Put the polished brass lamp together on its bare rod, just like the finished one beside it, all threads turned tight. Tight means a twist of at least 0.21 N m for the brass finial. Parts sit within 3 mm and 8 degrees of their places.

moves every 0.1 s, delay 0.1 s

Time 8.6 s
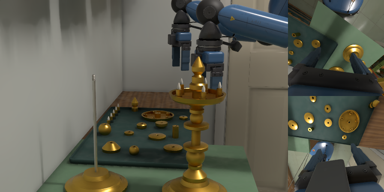C513 R533558619500600500477500597094e608523602 L543564519500600500523500403094e620516501

hold
R503502496 L501500499499504501500
R508505490 L502501498499509502500
R515509483 L503503496498516504500
R521512476 L504503494496524505500
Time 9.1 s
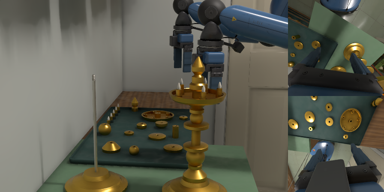C513 R537560615500600500477500597094e612524601 L544564518497600498509499400094e623518501

R529514471 L506503492493530506500
R536516467 L507502491492534507500
R541516467 L508502491490536506500
R544513468 L508500490489537505500
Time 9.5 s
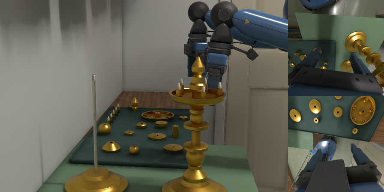C513 R552567601500600500477500597094e629528596 L547566514485598491461485409094e632522500

R547510471 L508499490488536505500
R549508474 L508498490487536504500
R550506478 L508496490485536503500
R551503481 L509494490484535503500
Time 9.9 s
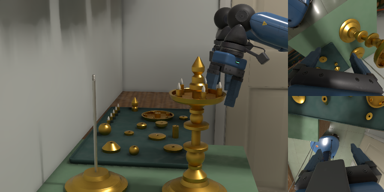C513 R570570590500600500477499597094e646529596 L550565510473595484425470441094e639525498

R548499485 L509493490483534502500
R541497490 L509491489482534501460
R531497494 L510490489481534501460
R521498496 L510489489480533501460
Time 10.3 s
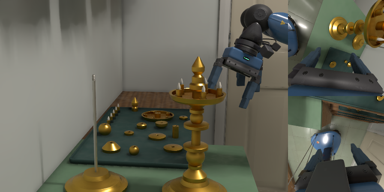C513 R590570585500600500477500597094e666525600 L554561506461589478409459496094e649527496

R511498498 L510488489479532500500
R504499499 L510486489478531499460
L510485489477530499460
L511484489476530498473
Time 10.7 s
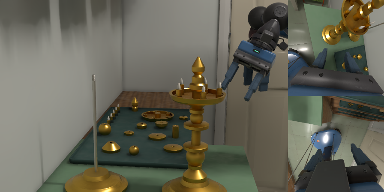C513 R594569584500600500477500597094e671524603 L559555500447580471423470557041e663529492

L511484490477527498500
L510485491479523498500
L507488493483517499500
L504491496489512499500
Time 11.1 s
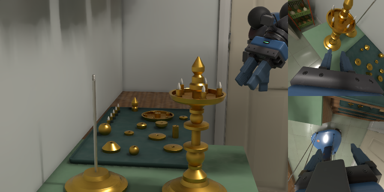C513 R594569584500600500477500597094e671524603 L563548497439572468449495586029e671529489

L503495498494506499500
L501498499497502500500
hold
hold
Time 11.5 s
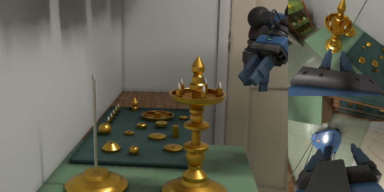C513 R594569584500600500477500597094e671524603 L564547496437571467454500589029e672529488

hold
B500498497
B500494488
R500500501 B501488476
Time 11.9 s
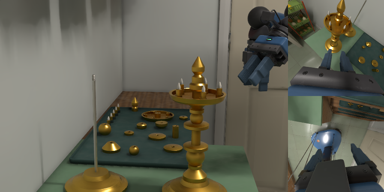C513 R595569586500600500478500598094e671524604 L563547498437571468455500589029e671529489

B501481465
B501475455
B501471445
B501467437
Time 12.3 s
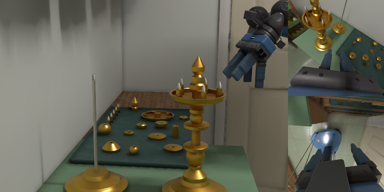C513 R597569602500600500489500599094e675524610 L556547519434571475465500594029e664529496

B500464431
B500462427
B500461425
B500460423
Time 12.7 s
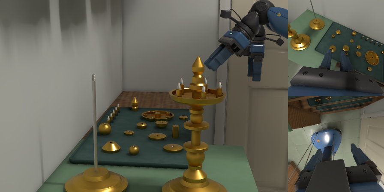C513 R607569634500600500511500599094e684524624 L549547561430571490486500599029e650529514

B500461425
B500463428
B500465433
B500468439
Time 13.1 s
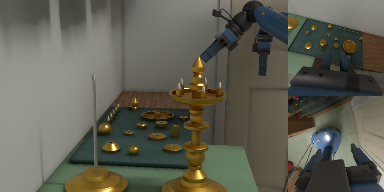C513 R625570663500600500533500594094e698524636 L552547606429571506509500600029e640529537

B500473447
B501478457
B501483467
B501489479
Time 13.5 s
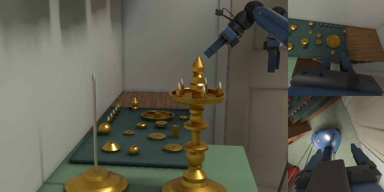C513 R641569680500600500547500588094e710524642 L560547634431570516524501597029e636529555

B501496490
B504499498
B511499501
B521497501
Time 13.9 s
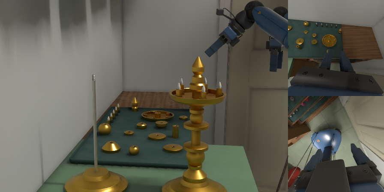C513 R643569683500600500549500587094e711524645 L561547639431570519526500596029e634529560

B529495500
B534493500
B535493500
B534494500
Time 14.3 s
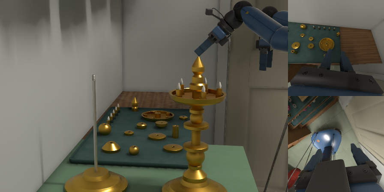C513 R631570693500600500549500587094e700524654 L549547649432571518526500596029e623529569

L501499498 B529496500
B522497500
B513498500
hold
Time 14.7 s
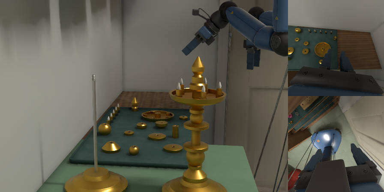C513 R622569699500600500549500587094e692524661 L540547656432571518526500596029e615529576

hold
hold
hold
hold
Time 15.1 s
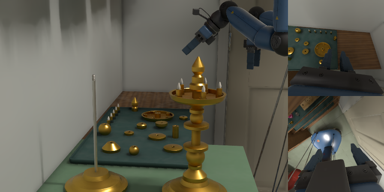C513 R624569699500600500549500587094e692524660 L541547655431570519526500596029e615529576

hold
B500500500
R500504500e500504500 L500504500e500504500
R501511499e500511500 L501510499e500511500
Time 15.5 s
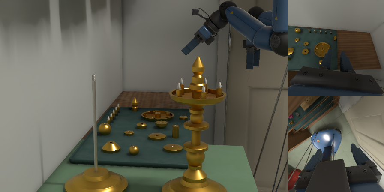C513 R623570699500600500549500587094e692524660 L541547655432571519526500596029e615529576

R502517499e500518500 L501517499e500518500
R501522500e500521500 L500523500e500521499
R499526501e500521500 L500526501e501521499
R499524500e500520500 L500523501e500520499
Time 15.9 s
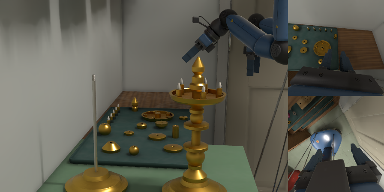C513 R624578699500600500549500587094e692530660 L541556655432571518526500596029e615536575

R500521500e500520500 L500521500e500520499
R500520500e500520500 L500520499e500520500
R500519500e500520500 L500519499e500520500
R500518500e500520500 L500518500e500520500
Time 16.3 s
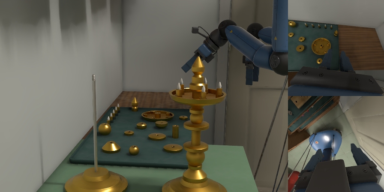C513 R623588699500600500549500587094e692539660 L541566655432571519526500596029e615544575

R500518500e500520500 L500519500e500520500
R500519500e500520500 L500519500e500520500
R500520500e500520500 L500519500e500520500
R500517500e500520500 L500516500e499520501
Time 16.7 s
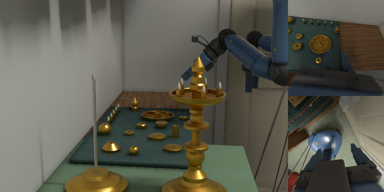C513 R623598699500600500549500587094e692550660 L541575655432571519526500596029e615556575

R500510500e499518501 L500510500e499517502
hold
hold
hold
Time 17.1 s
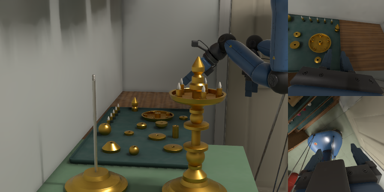C513 R623600699500600500549500587094e692555660 L541578655432570519526500596029e615560576

hold
L501501500
L498502500
L488503499
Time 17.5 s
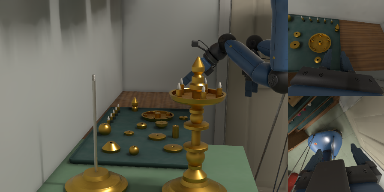C513 R623600699500600500549500587094e692555660 L541578655432571518526500596029e615560576

L476505498500499500500
L462509497500497500500
L451513495500497500500
L443514495500496500500
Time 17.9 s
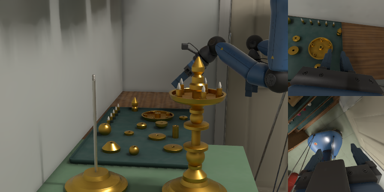C513 R623600699500600500549500587094e692555660 L528581654431571517524500597029e613560580

L439515495500495500500
L438515494500495500500
L438515494500495500500
L438515494500495501500
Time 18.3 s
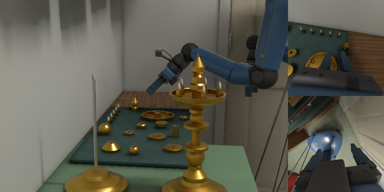C513 R623600699500600500549500587094e692555660 L501588651431571512517500599029e603559590

L439514494500495501500
L445513495500496500500
L454510496500497500500
L468507497
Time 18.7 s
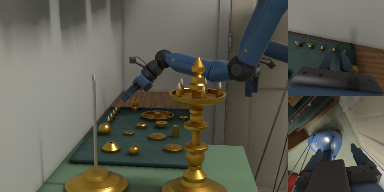C513 R623600699500600500549500587094e692555660 L476595649430571507510500599029e586554600

L481504498
L492502500
L498500500
L500499500500499500500
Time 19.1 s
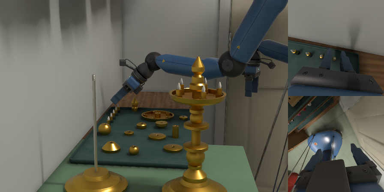C513 R623600699500600500549500587094e692555660 L469596648430571507510500600029e578551603

hold
hold
L501511500
L501520500
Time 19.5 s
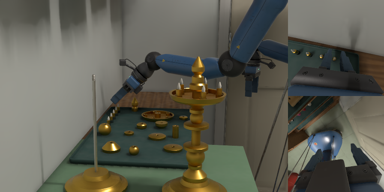C513 R623600699500600500549500587094e692555660 L469598648430571506509500600029e578551603

L500521501
L500517501
L500510500
hold
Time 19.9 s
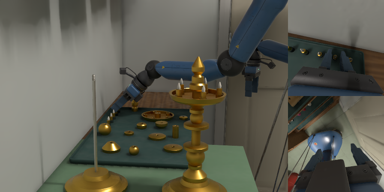C513 R623600699500600500549500587094e692555660 L469605648430571506509500600029e577550603

hold
L501500500500500500471
hold
L500501500
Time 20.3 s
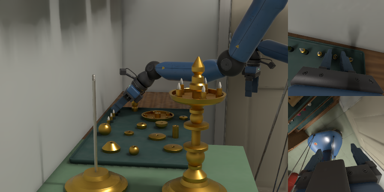C513 R623600699500600500549500587094e692555660 L469606648430571506509500600022e577550603

hold
hold
hold
hold
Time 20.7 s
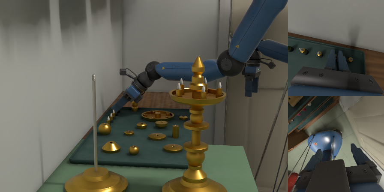C513 R623600699500600500549500587094e692555660 L469606648430571506509500600011e577550603

hold
L500493500
L501487500
L506483500
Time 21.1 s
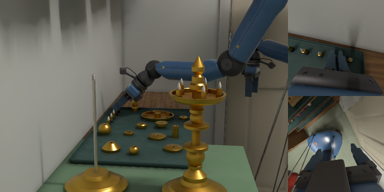C513 R623600699500600500549500587094e692555660 L469603648430571506509500600011e577551603

L514483499
L526489498
L538496497
L549501496500501500500
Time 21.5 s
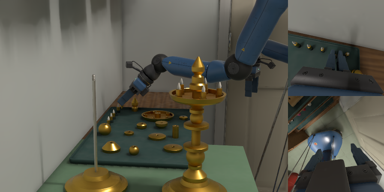C513 R623600699500600500549500587094e692555660 L480598648430571506509500600011e587555599

L556502496
L558502496
L559503496
L559503496
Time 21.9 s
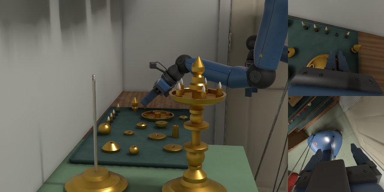C513 R623600699500600500549500587094e692555660 L502599646430571507510500600011e601559591

L557503496
L550503496
L542503497
L530502498500501500500
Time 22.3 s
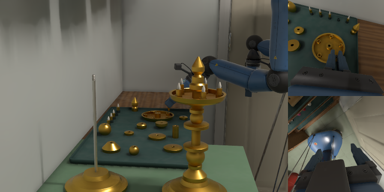C513 R623600699500600500549500587094e692555660 L525600645430571507510500600011e614560579

R500500500 L520502499
L509501500
hold
L500500500
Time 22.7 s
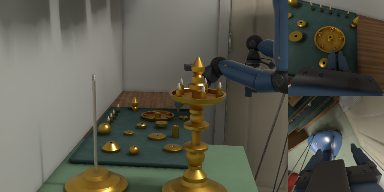C513 R623600699500600500549500587094e692555660 L533600644430571507511500599011e618560573

hold
L499500500
L490500501
L481500502
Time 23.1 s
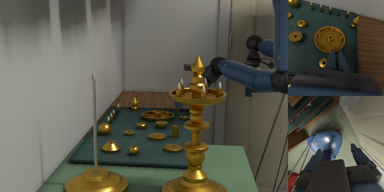C513 R623600699500600500549500587094e692555660 L532600644430571507511500599011e618560573

L478500503
L480500503
L487502501
L494503500
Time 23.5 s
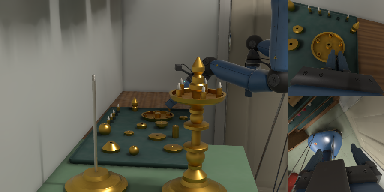C513 R623601699500600500549500587094e692555660 L523601645430571507511500599011e615560578

L499504500
L500504500
L500505500
L500505500
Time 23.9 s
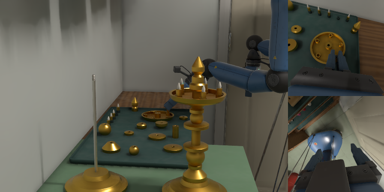C513 R623600699500600500549500587094e692555660 L522603645430571507510500599011e614560579

L500505500
L500503500500500500514
L500501500
L501501500
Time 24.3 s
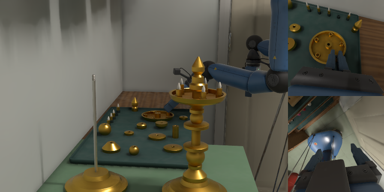C513 R623600699500600500549500587094e692555660 L522605645430571507510500599011e614560579

hold
hold
hold
hold
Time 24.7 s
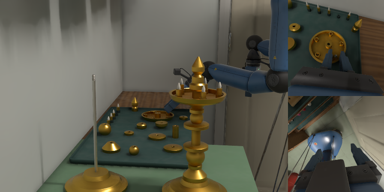C513 R623601699500600500549500587094e692555660 L522605645430571507510500599025e614560579

hold
L499491500
L497483500
L489481498500499500500
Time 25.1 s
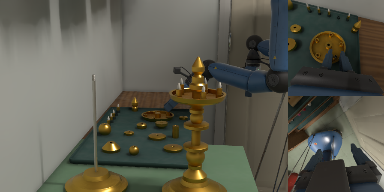C513 R623600699500600500549500587094e692555660 L522601645430571507511500599025e614560579

L478485496500499500504
L465491494500498500500
L454497492500498500500
L446499491500497500500
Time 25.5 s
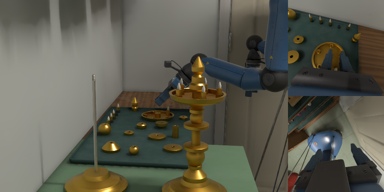C513 R624600699500600500549500587094e692555660 L507597643430571506508500600029e608560586

L443498491500497500500
L442498490500497500500
L443498490500497501500
L450498491500497501500
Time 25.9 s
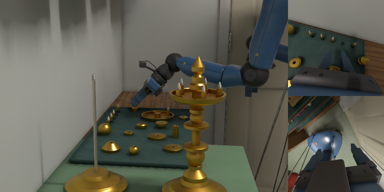C513 R623600699500600500549500587094e692555660 L482597638429571502503500600029e591557595

L458498493500498500500
L470499495
L481499497
L491499498
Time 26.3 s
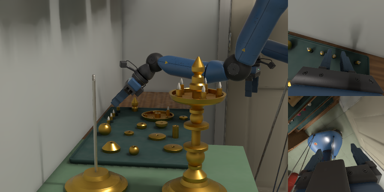C513 R623601699500600500549500587094e692555660 L469596636430571501502500600029e582553598

hold
hold
hold
hold
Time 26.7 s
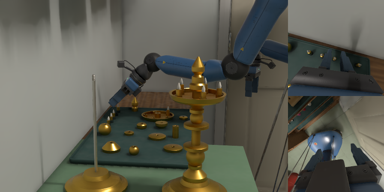C513 R623600699500600500549500587094e692555660 L467596635429571501502500600029e580553598

hold
L500510500
L500520500
L500521500
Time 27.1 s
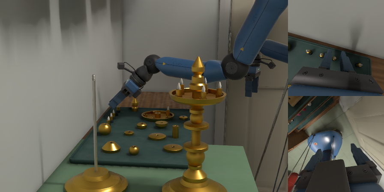C513 R623600699500600500549500587094e692555660 L467600635429571501502500600029e579552598

L500518501
L500511501
hold
hold
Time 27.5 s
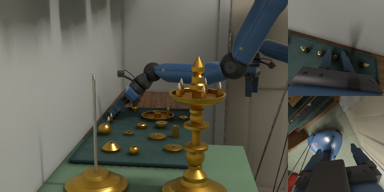C513 R623601699500600500549500587094e692555660 L467605636429571501502500600029e579552599

L501499499500499500471
L501500499
L500501500500500500500
hold
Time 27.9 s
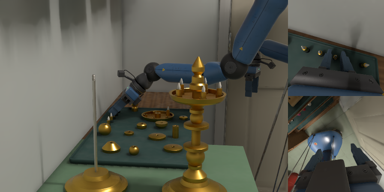C513 R623600699500600500549500587094e692555660 L467605636429571501501500600024e579552599

hold
hold
hold
hold
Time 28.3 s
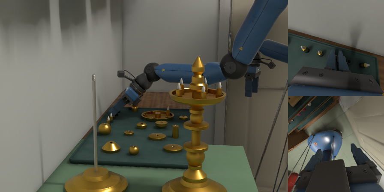C513 R623601699500600500549500587094e692555660 L467606636429571501501500600011e579552599

L500493500
L501486500
L507483499
L514483499
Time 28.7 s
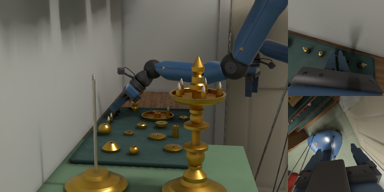C513 R623601699500600500549500587094e692555660 L467602636429571501501500600011e579552599

L526489498
L539496497
L549501495500499500500
L555502495
